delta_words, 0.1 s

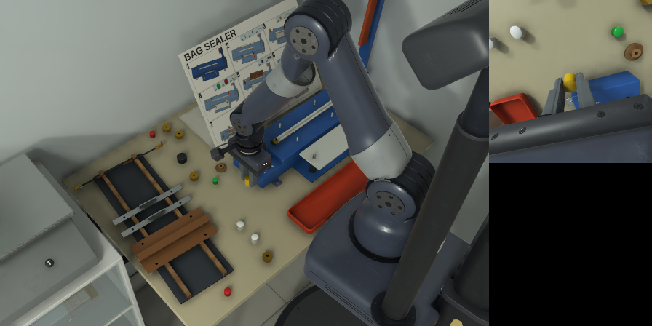R 6 1116 891, 0 100 0, -67 0 75, 20. Base. Camera 1185, 0 76 65, 100 0 0

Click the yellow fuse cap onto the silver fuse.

R left 9 up 20 away 47 tipaway 0 close 20
